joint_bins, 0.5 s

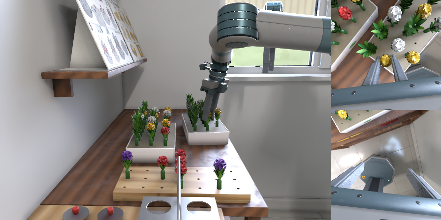R joints 107 28 -82 128 -69 93 -78, 413 -77 300, 0 0 -100, 0 -100 0, 128. L joints 100 44 -110 116 79 -69 61, 594 209 116, 21 -5 -98, -23 -97 0, 30. Torso joints 657. Base. Camera 201 1231 401, 49 -84 -23, -86 -50 -1

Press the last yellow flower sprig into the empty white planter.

128 128 128 128 128 128 128 255 128 129 128 130 126 129 130 81 128 128 128 128
